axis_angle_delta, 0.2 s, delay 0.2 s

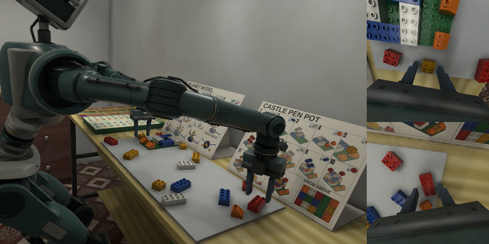R 491 -571 52, -1 0 -100, 33 -94 0, 48. L 439 97 36, 0 0 -100, -100 10 0, 48. Base. Camera -106 -1029 441, 55 80 -26, 83 -55 8

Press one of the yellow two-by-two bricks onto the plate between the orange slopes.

right position: 0.0 0.0 0.0
left position: 0.0 0.0 -0.7; rotation: -0.42 -0.86 -0.30 0.1
base: 0.0 0.0 0.0
